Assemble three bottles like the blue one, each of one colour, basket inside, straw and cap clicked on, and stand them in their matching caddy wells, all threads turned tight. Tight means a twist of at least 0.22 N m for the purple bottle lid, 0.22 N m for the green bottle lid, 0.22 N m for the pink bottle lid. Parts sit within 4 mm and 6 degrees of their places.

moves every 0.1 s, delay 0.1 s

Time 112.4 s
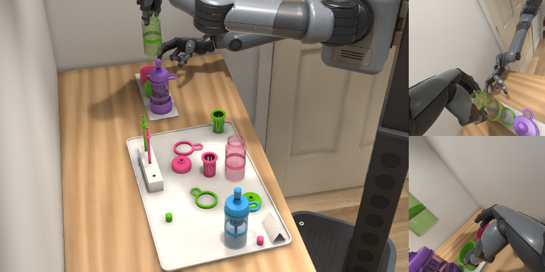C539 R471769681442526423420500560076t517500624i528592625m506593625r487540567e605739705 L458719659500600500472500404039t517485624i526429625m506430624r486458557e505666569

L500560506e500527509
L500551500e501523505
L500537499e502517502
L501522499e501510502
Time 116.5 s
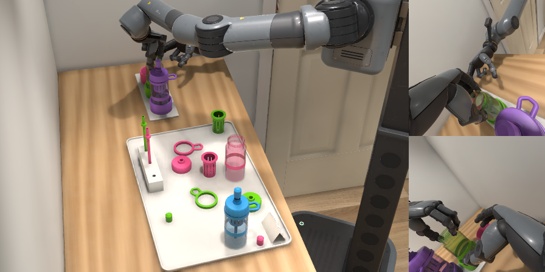C539 R471769680442526423420500560076t517500624i528592625m506593625r487540567e605739705 L458758662499600501474500403039t516485624i526429625m506430624r486458557e506687576

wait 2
L500500500t502487498i499508498r500499500
Lt501494499i500503499m500503499
Lt500501500i500499500m500499500r500501500
Lr500501500
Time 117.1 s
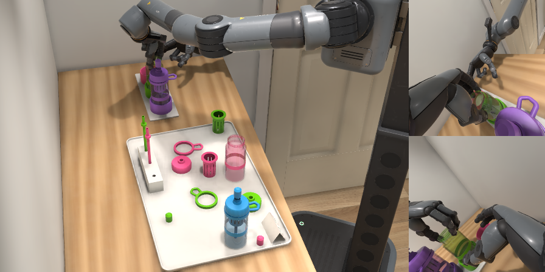C539 R471769680442526423420500560076t517500624i528592625m506593625r487540567e605739705 L457758662499600501474501403040t517486623i526429624m506430624r486457557e506687576

Lt500501500i500498500m500498500
Lt500502500i500498500m500498500
Lt500504500i500496500m500496500
Lt500507500i501490500m500489500r500501504
Lt500504500r500501505
